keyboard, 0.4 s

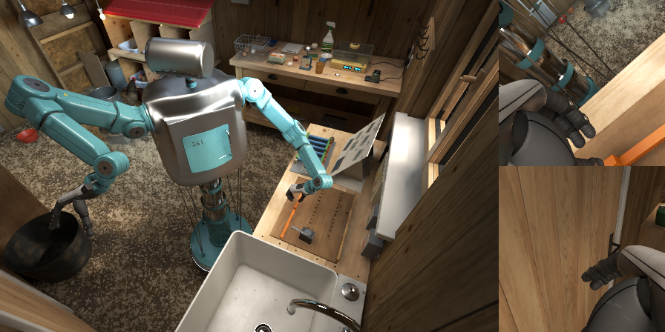R -515 632 374, -13 76 -63, -98 0 21, 96, tips 15 -12 123, 21 106 124, 4 106 125. L 211 1061 782, 2 100 -1, 91 -2 -41, 22, tips 15 -28 124, 24 -65 125, 6 -65 126. Base. Camera 1139, -2 72 69, 100 2 0

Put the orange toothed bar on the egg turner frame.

L> f1 s7 i1 e2 j1 x1
